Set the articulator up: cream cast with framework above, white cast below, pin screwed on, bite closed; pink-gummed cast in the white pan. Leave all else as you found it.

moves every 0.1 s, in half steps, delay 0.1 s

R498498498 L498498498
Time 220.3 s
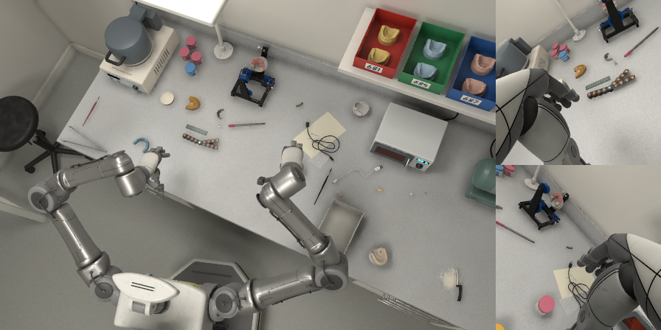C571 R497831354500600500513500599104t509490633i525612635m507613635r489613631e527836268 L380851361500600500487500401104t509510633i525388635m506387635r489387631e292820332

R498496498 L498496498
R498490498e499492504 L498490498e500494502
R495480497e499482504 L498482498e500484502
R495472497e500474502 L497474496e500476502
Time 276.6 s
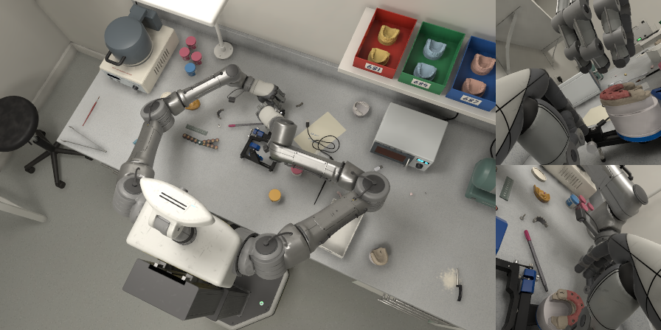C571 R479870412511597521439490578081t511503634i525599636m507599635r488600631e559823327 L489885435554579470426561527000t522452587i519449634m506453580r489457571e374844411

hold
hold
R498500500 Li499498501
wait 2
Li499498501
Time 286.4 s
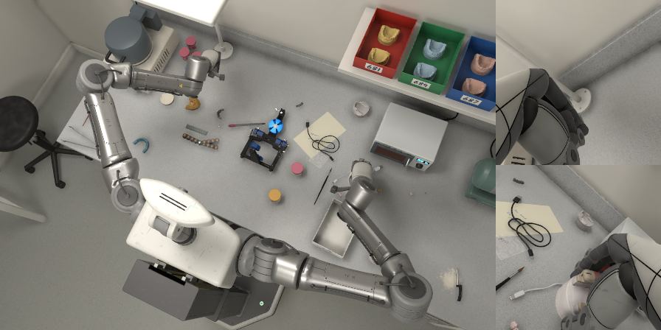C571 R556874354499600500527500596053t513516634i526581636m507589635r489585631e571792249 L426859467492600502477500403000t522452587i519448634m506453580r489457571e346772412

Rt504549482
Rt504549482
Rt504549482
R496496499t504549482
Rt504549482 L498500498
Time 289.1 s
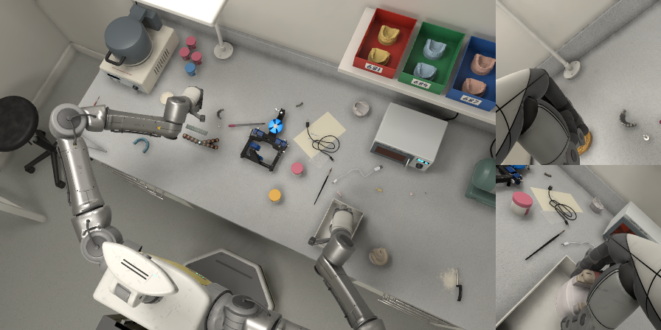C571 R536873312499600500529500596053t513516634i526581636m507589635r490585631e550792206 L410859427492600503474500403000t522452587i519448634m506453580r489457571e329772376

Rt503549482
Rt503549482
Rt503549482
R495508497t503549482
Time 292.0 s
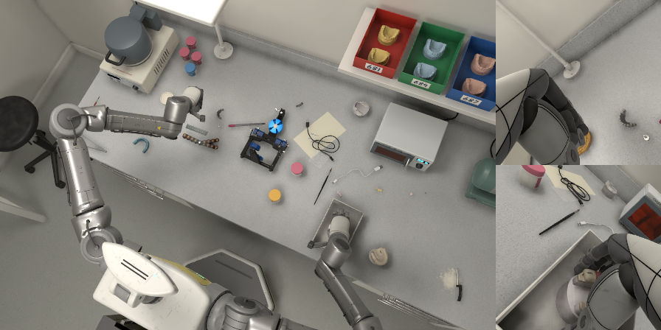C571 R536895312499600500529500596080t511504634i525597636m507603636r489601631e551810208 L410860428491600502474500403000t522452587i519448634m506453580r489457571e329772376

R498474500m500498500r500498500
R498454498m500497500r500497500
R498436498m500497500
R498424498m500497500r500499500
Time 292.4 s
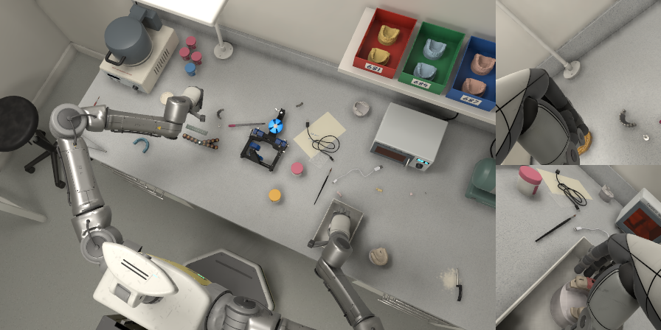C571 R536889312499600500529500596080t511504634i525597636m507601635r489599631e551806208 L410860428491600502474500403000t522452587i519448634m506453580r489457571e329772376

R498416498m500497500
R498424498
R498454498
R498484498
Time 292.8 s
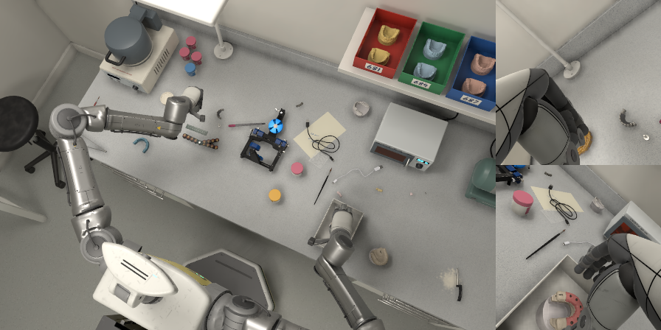C571 R536873312500600501529500596078t511504634i525597636m507598636r489598631e550793206 L410860428491600502474500403000t522452587i519448634m506453580r489457571e329772376

hold
hold
hold
R520476485500508498500t500499500i500502500m500501500r500501500
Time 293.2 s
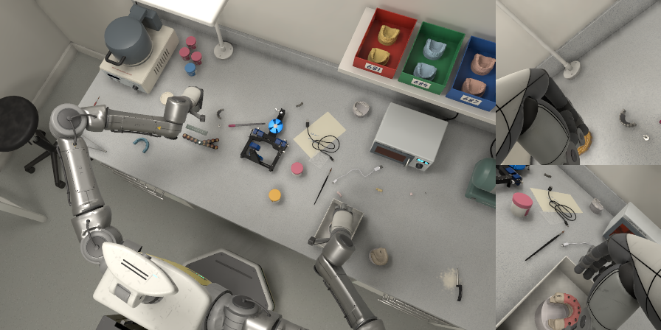C571 R536873312499600500529500596078t511504634i525597636m507598636r489598631e549792206 L410860428491600502474500403000t522452587i519448634m506453580r489457571e329772376

R544456471499518496500m500502500r500502500
R562462458501526494500
R575482452501530492500t500499500
R583496448500532490500
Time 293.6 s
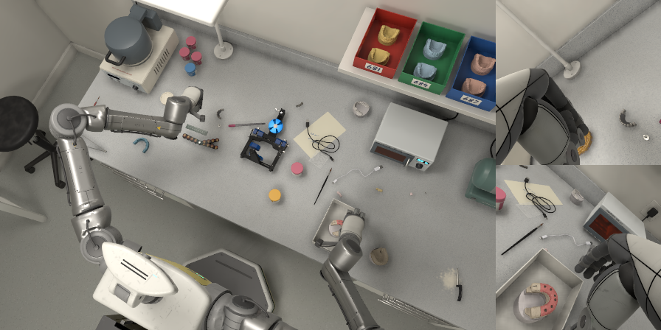C571 R547866305503600500542499591080t511503634i525599636m507600636r489600631e546782201 L410859428492600502474500403000t522452587i519448634m506453580r489457571e329772376

R583498448502534489500
R583498448503534491500
R581498447501534492500
R581500447501532492500
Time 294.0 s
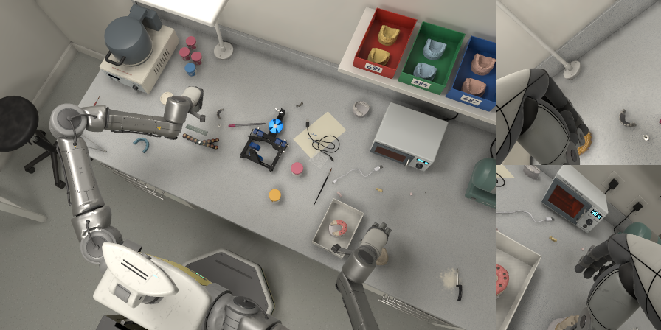C571 R565866295508600500563494577081t511502634i525599636m507600636r489600631e542774197 L410860428491600502474500403000t522452587i519448634m506453580r489457571e329772376

R579504449501532492500
R572518454501530492500
R557530463501524492500
R533524477499514494500
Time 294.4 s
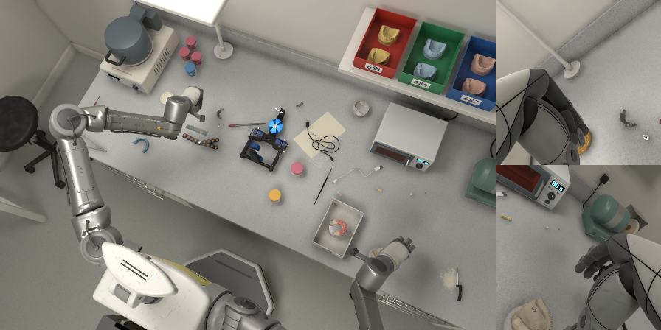C571 R582869285513599499578490561081t511502634i525599636m507600635r489600631e540772196 L410859428492600502474500403000t522452587i519448634m506453580r489457571e329772376

hold
hold
hold
hold
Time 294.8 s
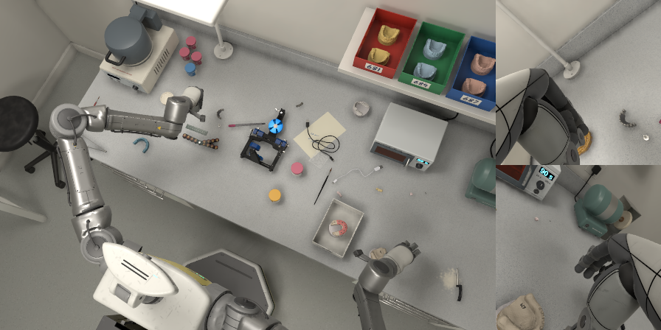C571 R585871283515599498581489558081t511502634i525599636m507600636r489600631e541774197 L410860428491600502474500403000t522452587i519448634m506453580r489457571e329772376

R469522511502504510500
R442548519503508518500
R444568519505510519500
R463574512505510517500
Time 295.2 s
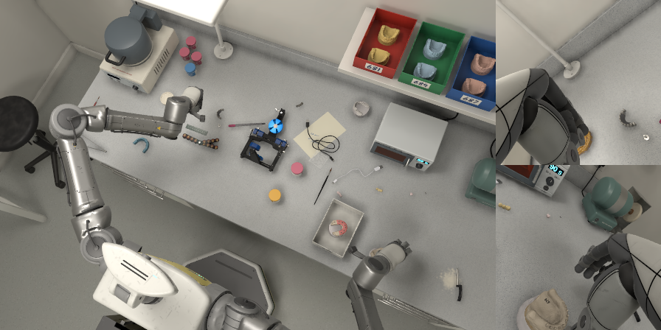C571 R577878286507600499583495555081t511502634i525599636m507600635r489600631e543778198 L410860428491600502474500403000t522452587i519448634m506453580r489457571e329772376

R480570503502506512500
R492556499e514546514
R496542499
R498528498
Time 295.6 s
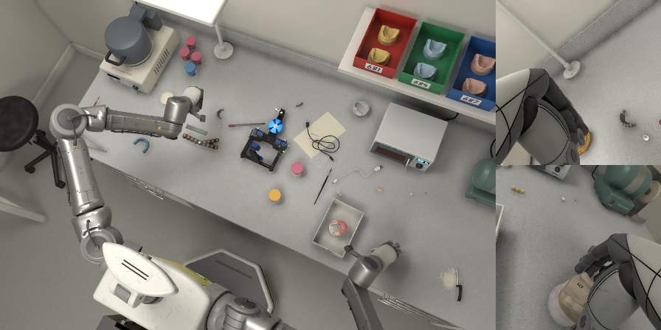C571 R574892287500600500586500552081t511502634i525599636m507600635r489600631e547790200 L410860428491600502474500403000t522452587i519448634m506453580r489457571e329772376

R497514496
R498502498
hold
Rt500502500m500498500r500499500
Rt501505500i500496500m500495500r500495500
hold
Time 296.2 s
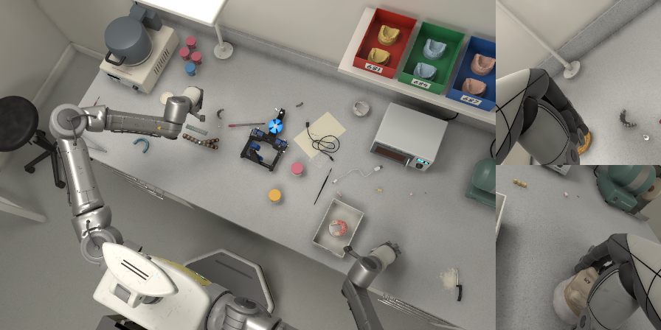C571 R574895287500600500585500552081t511503634i525599636m507600636r489600631e548793201 L410859428491600502474500403000t522452587i519448634m506453580r489457571e329772375

Rt501505500m500495500r500495500
Rt501505500i500496500m500495500r500495500
Rt501505500m500495500r500495500
Rt501505500i500496500m500495500r500495500
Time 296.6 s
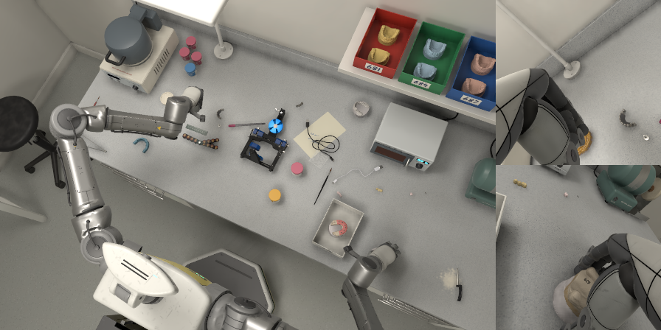C571 R574895287500600500585500552069t512509634i525595636m507593636r489594631e548793201 L410860428491600502474500403000t522452587i519448634m506453580r489457571e329772375

Rt501505500i500496500m500495500r500495500
Ri500496500m500495500r500495500
Rt501504501i500496500m500495500r500495500
Rt500499500i500495500m500499500r500495500
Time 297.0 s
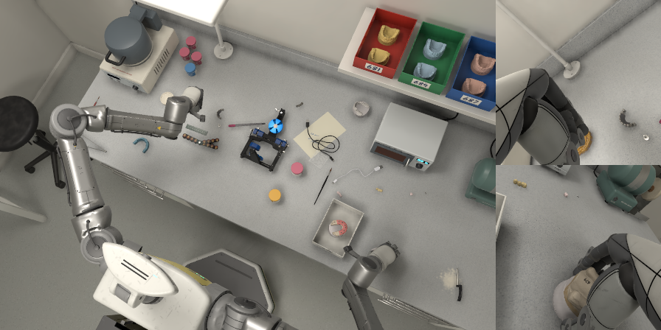C571 R574895287500600500585500552058t513514634i525590636m507588636r489587631e548793201 L410860428491600502474500403000t522452587i519448634m506453580r489457571e329772375

Rr500495500
Ri500495500r500495500
Ri500495500r500495500
Ri500494500r500495500
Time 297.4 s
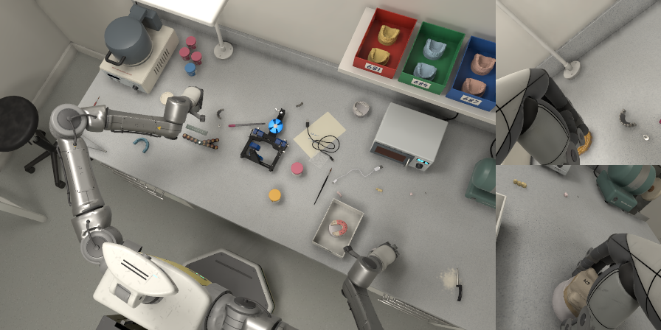C571 R574895287500600500585500552057t512513634i525585636m507587636r489581631e548793201 L410860428491600502474500403000t522452587i519448634m506453580r489457571e329772375

Rt501510499i500496499m500497499r500499500
Rt502527496i499489498m500492498r500501500
Rt504542489i498481495m500488497r500502500
R498496498t504543488i498477494m500488497r500496499
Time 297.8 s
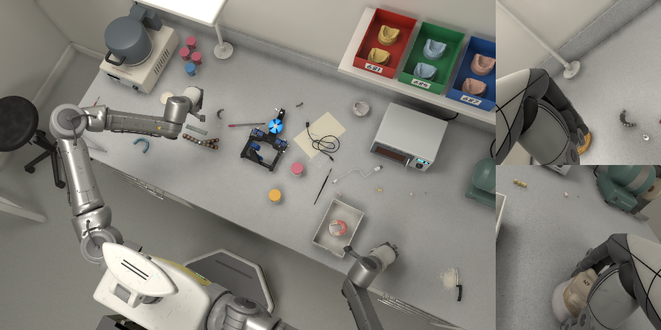C571 R574895287500600500585500552053t513515634i525583635m507585635r489579632e548793201 L410860428491600502474500403000t522452587i519448634m506453580r489457571e329772375

R498486500t504543488i498474494m500485497r500492498
R498472500t504542488
R498456498t504543487
R497450496t504544487
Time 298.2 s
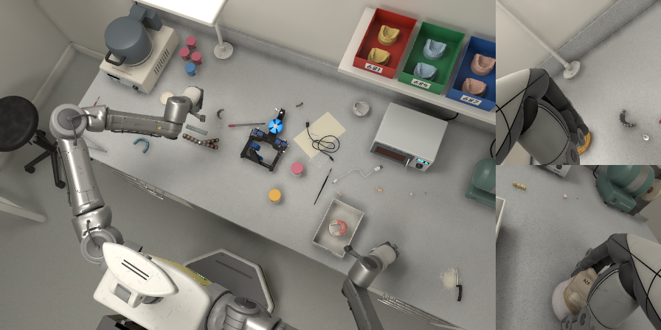C571 R574893287500600500585500552051t513516634i525582636m507584635r489579631e548791201 L410860428491600502474500403000t522452587i519448634m506453580r489457571e329772375

R498464498t504544487
Rt504544486
Rt504544486
Rt504544486
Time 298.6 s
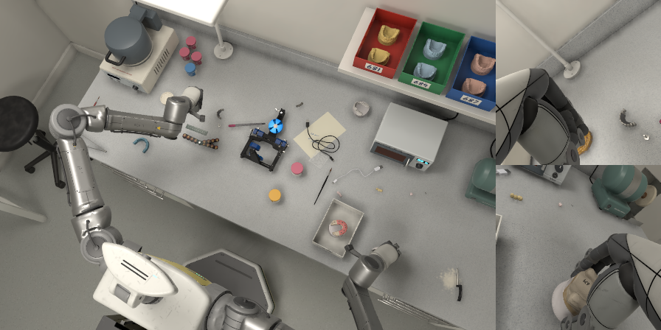C571 R574887287500600500585500552051t513516634i526582636m507584635r489578631e546786199 L410859428491600502474500403000t522452587i519448634m506453580r489457571e329772375

R496490499500498500500t504544486
R492454503500490498500t504544486
R486418514499480496500t504543486i497475493
R467422538499470496500t504543486
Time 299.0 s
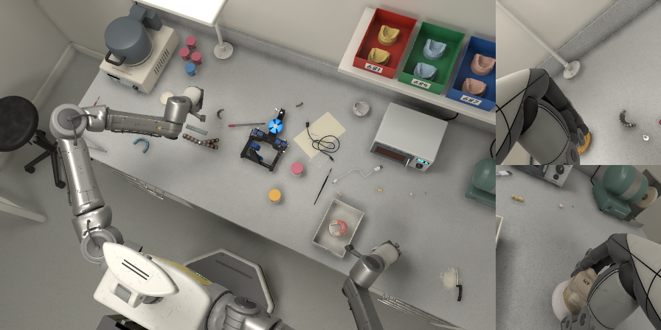C571 R574884287500600500584500554051t513516634i526582636m507584635r489578631e545783199 L410860428491600502474500403000t522452587i519448634m506453580r489457571e329772375

R452450556499464496500t504543486
R445476572499462496500t504543486
R442488578499460496500t504543486
R439494576499460496500t504543487
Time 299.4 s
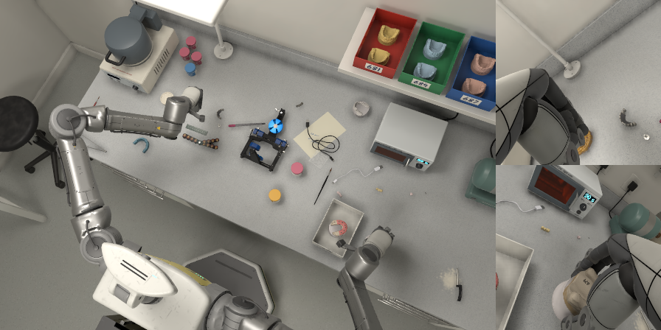C571 R565872298504600500568498573051t513516634i525582636m507584635r488578631e545781200 L410860428491600502474500403000t522452587i519448634m506453580r489457571e329772376

R437496577499462496500t504543487
R437496577499462496500t504543487
R437496577499460496500t504544486e523552557
R439496576499462496500t504544486e520548564
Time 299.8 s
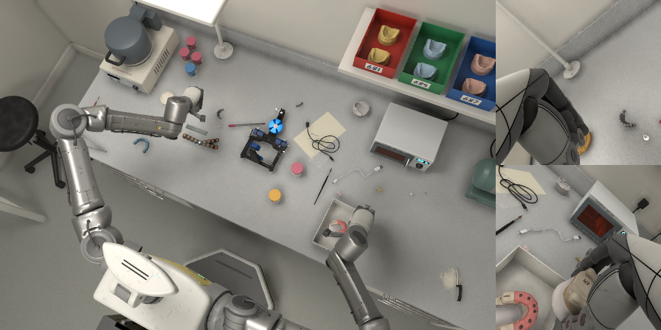C571 R553872315507600500544497590051t513516634i525582636m507584635r488578631e550793208 L410859428491600502474500403000t522452587i519448634m506453580r489457571e329772375

R439496576499462496500t504544486e517544570
R437498577499462496500t504543486m499486496
R437496577501460496500t504543486
R439496576501462496500t504543486
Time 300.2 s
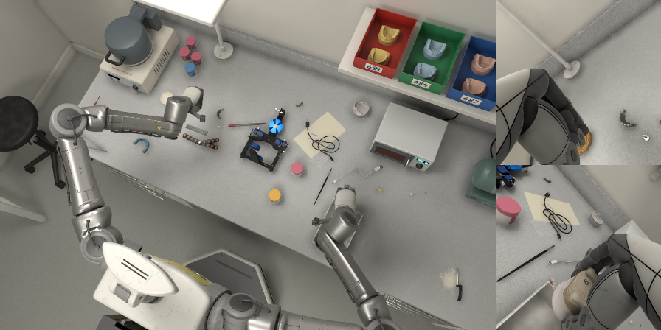C571 R540872332509600501517498599051t513516634i525582636m507584635r488578631e554802222 L410860428491600502474500403000t522452587i519448634m506453580r489457571e329772376

R439496576499462496500t504543487r501494499
R439496576499462496500t503543487
R439496576499462496500t503543487
R439496574499462496500t503544487
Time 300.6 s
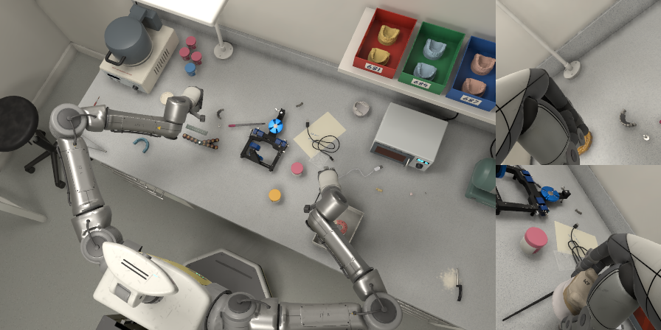C571 R528872349512599503488498599051t513516634i525582636m506584635r489578631e555809239 L410860428491600502474500403000t522452587i519448634m506453580r489457571e329772375

R439496574501460496500t503544487e486502593
R439496574501460496500t503544486e482500592
R439494576499462496500t503544486
R439496576499462496500t503544486
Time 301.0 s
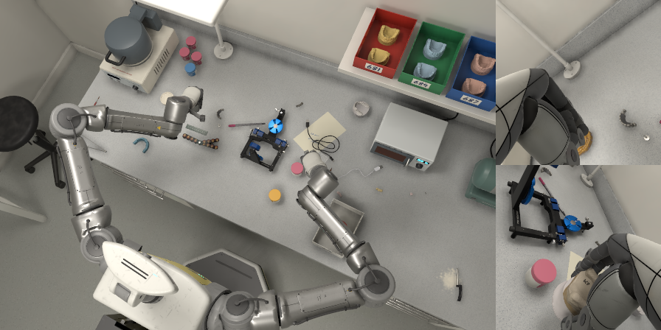C571 R516872365514599506460500592051t513516634i525582636m506584635r489578631e552810258 L410860428491600502474500403000t522452587i519448634m506453580r489457571e329772375

R441494576501462496500t503544486
R441496574501462496500t503543486
R441496574499462496500t503543486
R441496574499462496500t503544486
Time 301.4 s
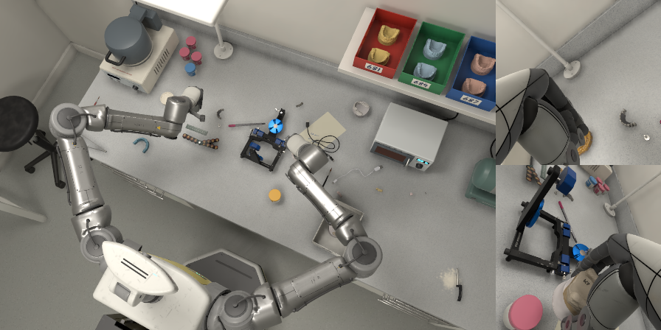C571 R503872382514599509436502577051t513516634i525582636m506584635r489578631e545810278 L410860428491600502474500403000t522452587i519448634m506453580r489457571e329772375

R441494574501462496500t503544487
R441496574501462496500t503543487
R441496576501462494500t503543486
R443500574501462494500t503544486
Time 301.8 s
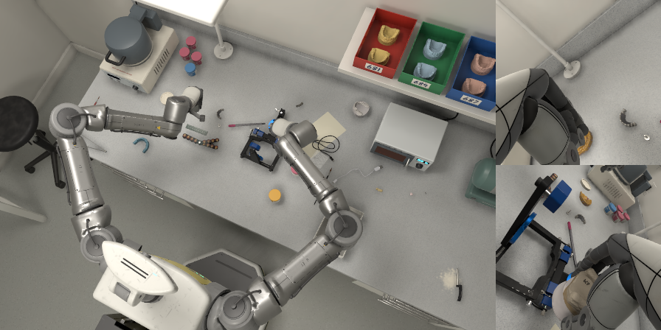C571 R491872399514598512417505556051t513516634i525582636m506584635r489578631e533811298 L410860428491600502474500403000t522452587i519448634m506453580r489457571e329772375

R448510567499462496500t503544486
R469532547499468496500t503543486
R492554528501476496500t503543486
R506556511t502543486
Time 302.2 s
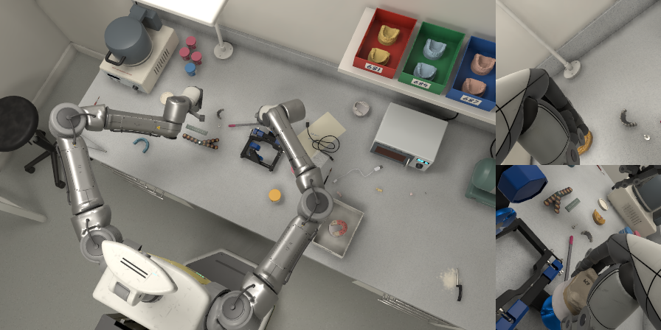C571 R480876414513598514405508531051t513516634i525582636m506584635r489578631e513814315 L410860428492600502474500403000t522452587i519448634m506453580r489457571e329772375

R507544503t502543486e467520519
R504522499502500500500t502543486
R502502498t502543486
Rt502543487
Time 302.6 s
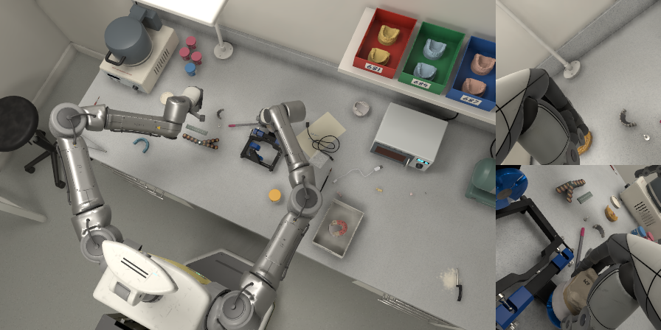C571 R481885416513598516404508526051t513516634i525582636m506584635r489578631e507819318 L410860428492600502474500403000t522452587i519448634m506453580r489457571e329772375

Rt502543487
Rt502543486
Rt502543486m500486496
R501496494t502543486
R503496493t502543486
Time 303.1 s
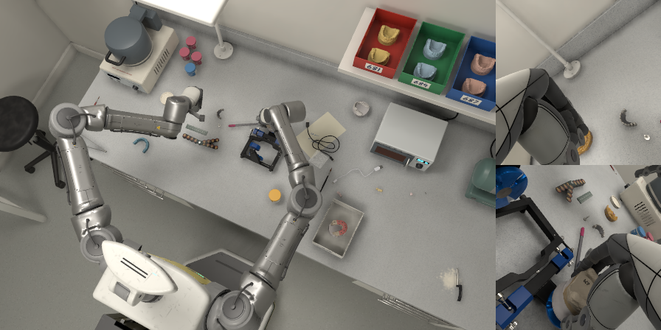C571 R481885416513598516404508526051t513516634i525582636m506584635r489578631e507819318 L410860428492600502474500403000t522452587i519448634m506453580r489457571e329772375

Rt502543487
Rt502543487
Rt502543487
Rt502543486
R501496496t502543486
R503500495t502543486
R506506497t502543487
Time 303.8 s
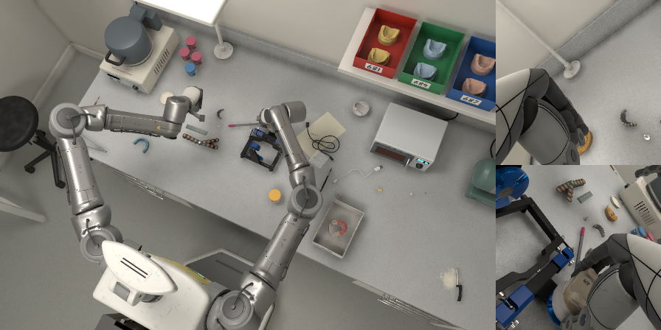C571 R482885416513598516404508526051t513516634i525582636m506584635r489578631e508819318 L410860428492600502474500403000t522452587i519448634m506453580r489457571e329772375

R504508497500498500500t502543487
R502508498t502543486
R502508498500500500500t502543486
R502510498t502543486
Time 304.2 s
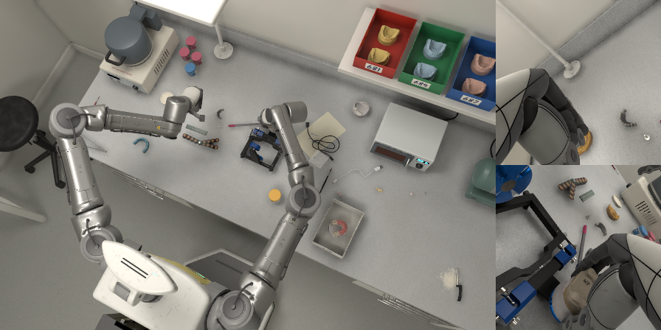C571 R482888416513598516404508525051t513516634i525582636m506584635r489578631e506820319 L410860428492600502474500403000t522452587i519448634m506453580r489457571e329772375

R504514499t502544487
R504518501t502544487m500487497
R506522501t502544487
R506524501t505545487i498476494r500495499
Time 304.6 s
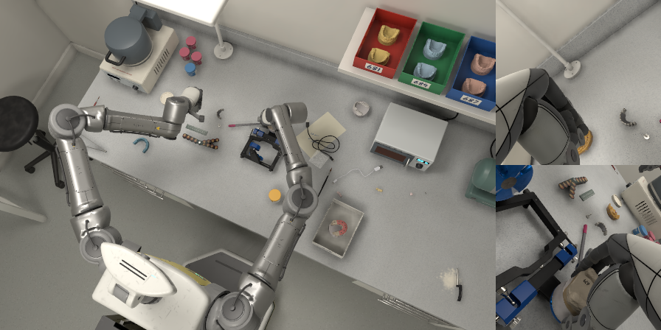C571 R482888417512598517404508526051t513515634i525581635m507584635r489578631e504821320 L410859427492600503474500403000t522452587i519448634m506453580r489457571e329772375

Rt505545487
R504518497t505545487
R503508495t505545487
R503500493t505545487
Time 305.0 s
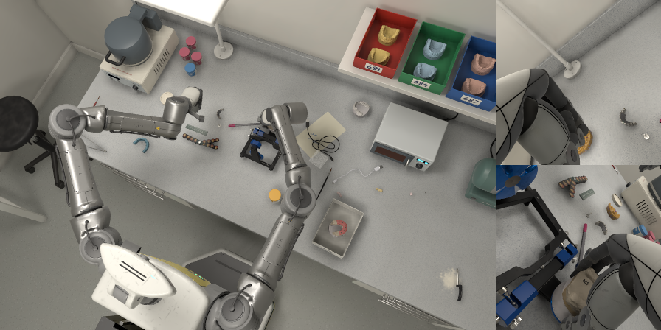C571 R482889417512598517404508526051t513515634i526581635m507584634r489577631e503821320 L410859427492600502474500403000t522452587i519448634m506453580r489457571e329772376

R501498494t505545487
Rt505544487
Rt505544487
Rt505544487
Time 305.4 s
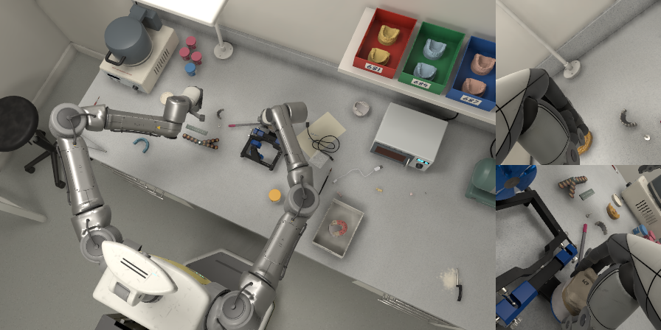C571 R482888417512598516404508526051t513515634i526581635m507584635r489578631e505821319 L410860428492600502475500403000t522452587i519448634m506453580r489457571e329772375

Rt505544487
R501496496t505544487
R501494496t505544487
R501492494t505544487
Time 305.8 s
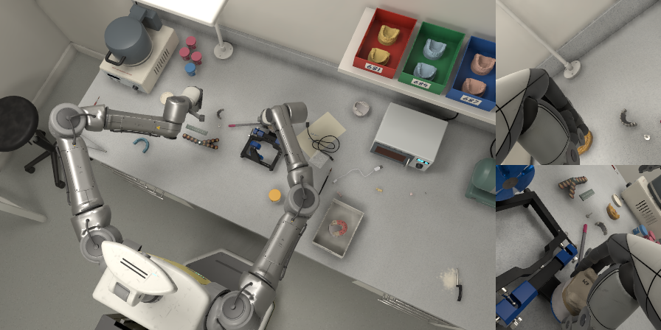C571 R482888417512598516404508526051t513515634i526581635m507584635r489578631e505821319 L410860428492600502474500403000t522452587i519448634m506453580r489457571e329772375

R501490494t505544487
Rt505544487
Rt504544487r500494499
Rt504544487
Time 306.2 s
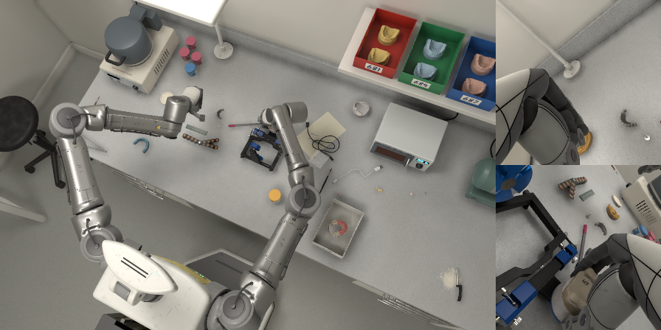C571 R482888416512598516404508526051t513516634i526581635m507584635r489578631e506821319 L410860428492600502474500403000t522452587i519448634m506453580r489457571e329772375

Rt504544487
Rt504544487
R499490496t504544487
R499488494t504544487
R501486494498500498500t504544487
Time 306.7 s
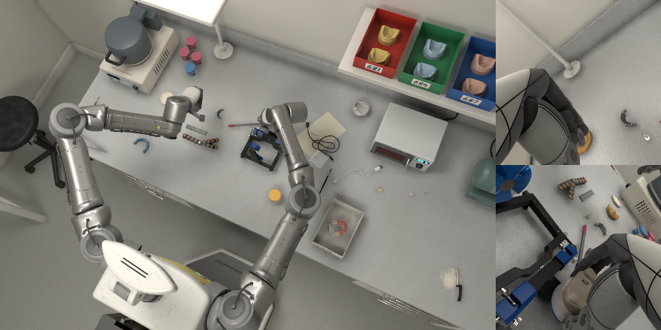C571 R482887416512598516404508526051t513516634i526581636m507584635r489578631e506821319 L410860428492600502474500403000t522452587i519448634m506453580r489457571e329772375

R501486496494502499500t504544487
R499486496494502501500t504544487
R499486496494502501500t504544487
Rt504544487
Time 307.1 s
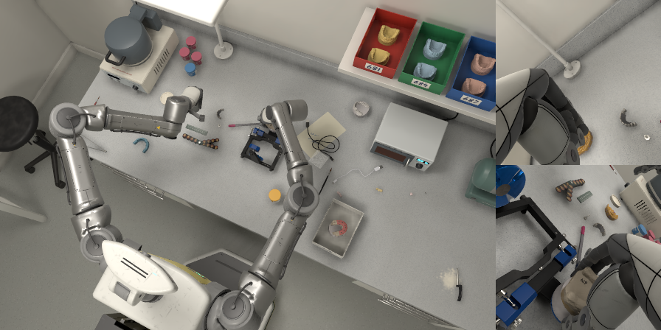C571 R482886416512598513404508526051t513516634i526581636m507584635r488578631e505819320 L410860428492600502474500403000t522452587i519448634m506453580r489457571e329772375

Rt504544487m499486497
R499492494t504544487
Rt504544487
Rt504544487
R499492494t504544487
R499494494t504544487
R501498494502500498500t504544487
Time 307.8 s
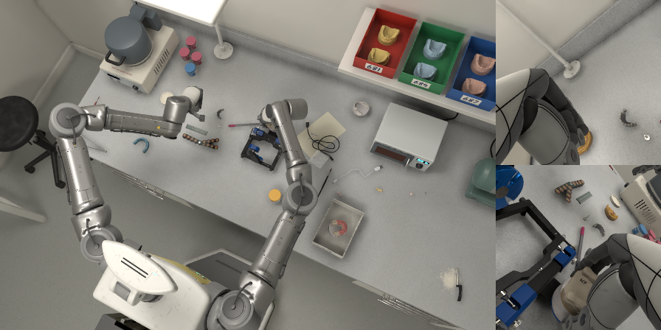C571 R482885416512599512404508526051t513516634i526581636m507584635r488578631e504819320 L410860428492600502474500403000t522452587i519448634m506453580r489457571e329772375

R501502494t504544487
R499502494502500500500t504544487
R499500496502500500500t504544487
R499502494502500498500t504544487
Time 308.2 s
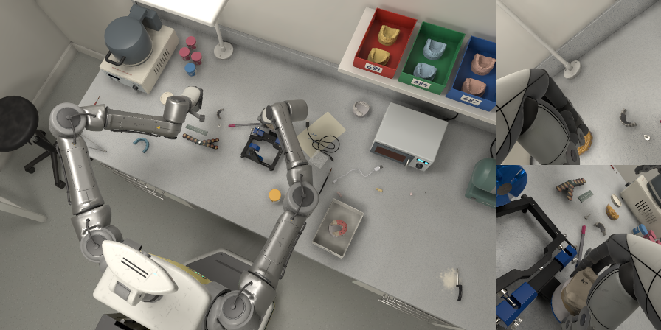C571 R482887416512598514404508526051t513515634i526581636m506584635r488577631e504820320 L410860428492600502474500403000t522452587i519448634m506453580r489457571e329772375

R499502494504500497500t504544487
R499506494504500499500t503540489i497478494m500488497
Rt501519497i499490498m500494499r500498500
Rt500501500i500501500m500501500r500501500
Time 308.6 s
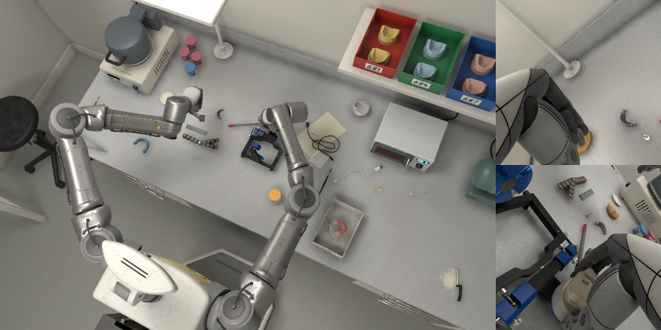C571 R483888417512598516404507526051t513515634i526581635m507584635r488577631e505821319 L410860428492600502474500403000t522452587i519448634m506453580r489457571e329772375

R499500494500500498500t500499500
Ri500501500m500501500r500501500
Rt500501500i500501500m500501500r500501500
Rt500500499i500502500m500502500r500503500
R499498496t499497499i500506500m500506500r500508500
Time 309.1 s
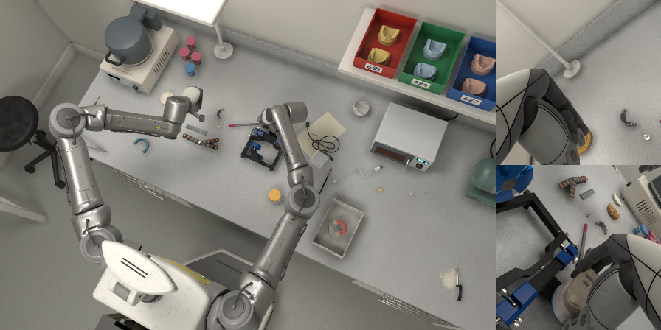C571 R482888416513598516404508526056t512512634i526583635m506586635r488579631e505821319 L410860428492600502474500403000t522452587i519448634m506453580r489457571e329772375

Rt499494499i499508500m500509500r501513500
Rt499493500i499510500m500511500r501513500
Rt499493500i499510500m500511500r500512500
Rt499495501i500509500m500509500r500509500
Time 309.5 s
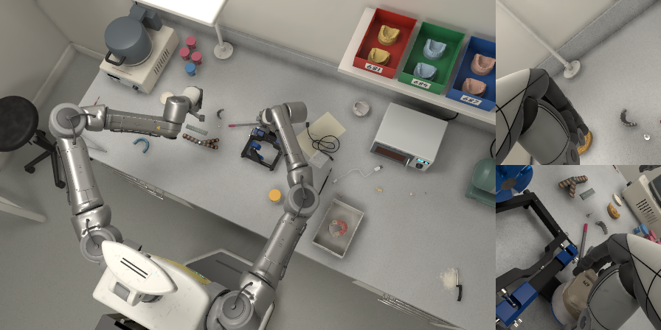C571 R482888417513598516404508526072t511506633i525592636m507596635r489593632e505821319 L410860428492600502474500403000t522452587i519448634m506453580r489457571e329772375

Ri500506500m500504500
hold
Rm500498500
R499488494
R498476490m500498500
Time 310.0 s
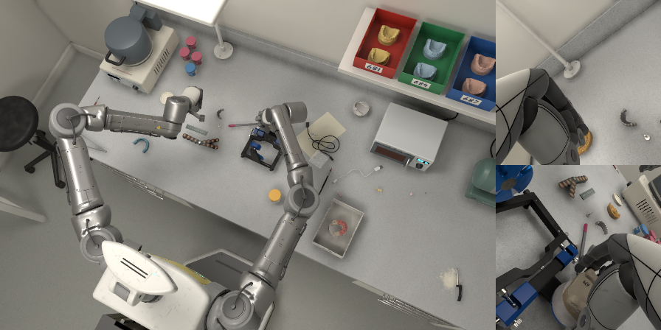C571 R482888417513598516404508526083t511502634i525600636m507602635r489600632e505821319 L410860428492600502474500403000t522452587i519448634m506453580r489457571e329772375

R496460488e512478496
R496448486e515470496
R493434483e519462495
R491424481
